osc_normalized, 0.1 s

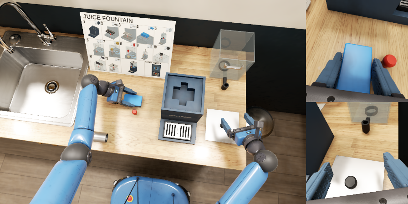R 553 -335 110, 77 28 -57, 34 -94 0, 94. L 612 134 35, 0 -74 -68, -100 0 0, 54. Base. Camera 299 -33 992, 31 6 -95, 13 -99 -2

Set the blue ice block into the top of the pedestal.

[0.000, 0.000, 0.000, 0.000, 0.000, 0.000, -1.00, 0.002, 0.000, 0.003, 0.000, 0.000, 0.000, 0.06, 0.000, 0.000, 0.000]
